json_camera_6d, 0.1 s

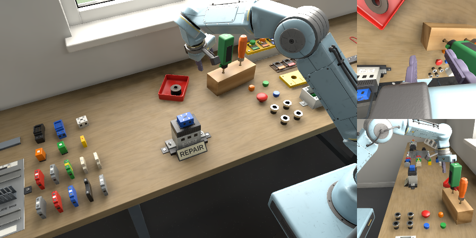R 81 -186 989, 23 56 80, 62 -72 32, 53. Base. Camera 727, -6 -70 -71
{"arm": {"position": [0.081, -0.186, 0.989], "rotation": [-0.750, -0.417, 0.514, 0.619, -0.716, 0.321], "gripper": 0.053}, "base": [0.000, 0.000, 0.000]}

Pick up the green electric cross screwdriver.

{"arm": {"position": [0.088, -0.215, 0.965], "rotation": [-0.900, -0.225, 0.373, 0.394, -0.786, 0.476], "gripper": 0.053}, "base": [0.000, 0.000, 0.000]}
